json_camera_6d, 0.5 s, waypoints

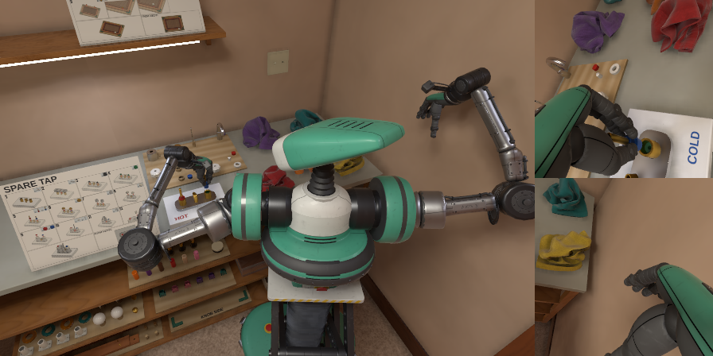R 526 -177 1018, 0 76 66, 2 -66 75, 96, tips 15 -12 123, 21 106 124, 4 106 125, -13 107 122, -28 104 102. L -238 12 1194, -1 76 65, -43 58 -69, 5, tips 15 -36 124, 24 -53 125, 6 -59 126, -10 -43 56, -22 -42 50. Base. Camera 920, 0 -75 -66
{"right": {"position": [0.526, -0.177, 1.018], "rotation": [-1.000, -0.015, 0.019, 0.024, -0.655, 0.755], "gripper": 0.096, "thumb": [0.015, -0.012, 0.123], "index": [0.021, 0.106, 0.124], "middle": [0.004, 0.106, 0.125], "ring": [-0.013, 0.107, 0.122], "little": [-0.028, 0.104, 0.102]}, "left": {"position": [-0.238, 0.012, 1.194], "rotation": [0.905, 0.282, -0.318, -0.425, 0.580, -0.695], "gripper": 0.005, "thumb": [0.015, -0.036, 0.124], "index": [0.024, -0.053, 0.125], "middle": [0.006, -0.059, 0.126], "ring": [-0.010, -0.043, 0.056], "little": [-0.022, -0.042, 0.050]}, "base": [0.000, 0.000, 0.000]}

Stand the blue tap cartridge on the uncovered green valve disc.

{"right": {"position": [0.526, -0.177, 1.017], "rotation": [-1.000, -0.015, 0.019, 0.024, -0.655, 0.755], "gripper": 0.096, "thumb": [0.015, -0.012, 0.123], "index": [0.021, 0.106, 0.124], "middle": [0.004, 0.106, 0.125], "ring": [-0.013, 0.107, 0.122], "little": [-0.028, 0.104, 0.102]}, "left": {"position": [-0.236, 0.034, 1.210], "rotation": [0.903, 0.316, -0.291, -0.425, 0.560, -0.711], "gripper": 0.000, "thumb": [0.014, -0.047, 0.120], "index": [0.023, -0.052, 0.125], "middle": [0.006, -0.050, 0.122], "ring": [-0.010, -0.044, 0.055], "little": [-0.021, -0.042, 0.050]}, "base": [0.000, 0.000, 0.000]}
